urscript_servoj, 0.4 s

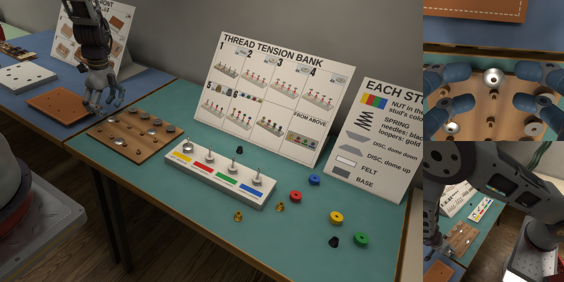R joints -31 53 106 0 22 26, 633 274 43, 0 0 -100, 100 10 0, 39, tips 18 -28 131, 18 27 131, -18 27 130, -18 -27 130. Torso joints 573. Base. Camera 120 -429 575, 68 40 -62, 55 -84 6
servoj([-0.5358, 0.9208, 1.8416, -0.0055, 0.3823, 0.4452])
rq_move(176)
set_thumb([0.018, -0.028, 0.131])
set_index([0.018, 0.027, 0.131])
set_middle([-0.018, 0.027, 0.130])
set_ring([-0.018, -0.027, 0.130])
set_torso([0.573])
set_base([0.000, 0.000, 0.0000])

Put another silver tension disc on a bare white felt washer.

servoj([-0.5386, 0.9552, 1.8262, -0.0046, 0.3628, 0.4473])
rq_move(177)
set_index([0.018, 0.028, 0.131])
set_middle([-0.018, 0.027, 0.131])
set_ring([-0.018, -0.028, 0.131])
